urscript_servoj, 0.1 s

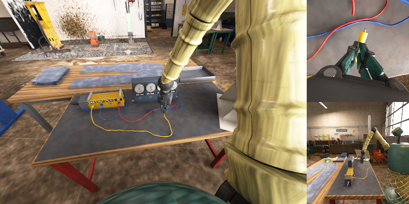R joints 149 10 0 124 -37 -21 68, 626 -290 76, 10 -9 -99, -63 -78 1, 7. Torso joints 562. Base. Head -20 41. Camera 130 -29 617, 71 -26 -65, -34 -94 0
servoj([2.5920, 0.1673, -0.0025, 2.1673, -0.6439, -0.3739, 1.1791])
rq_move(238)
set_torso([0.562])
set_base([0.000, 0.000, 0.0000])
set_head([-0.3456, 0.7080])

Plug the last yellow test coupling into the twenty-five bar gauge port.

servoj([2.5633, 0.1831, 0.0565, 2.1174, -0.6808, -0.3936, 1.0931])
rq_move(255)
set_base([0.000, 0.000, 0.0002])
